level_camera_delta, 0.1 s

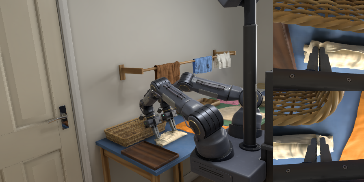R 203 593 1522, 24 93 -29, 74 2 67, 6. L 80 593 1411, 24 93 -28, 75 1 67, 2. Base. Camera 631, -2 20 98, 100 9 0

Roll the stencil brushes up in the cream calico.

R500501501501500500499 L499501501500500500502 B500500500
